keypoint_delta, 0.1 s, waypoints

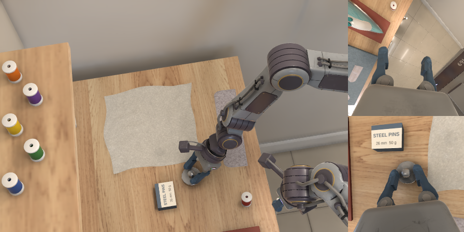R -48 1449 620, -55 81 -22, -37 0 93, 30. L 178 1172 442, 8 96 25, 88 -18 44, 72. Camera 1480, -6 88 48, 100 7 0

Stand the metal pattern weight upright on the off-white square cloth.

R500502500494500516506500484 L500500500
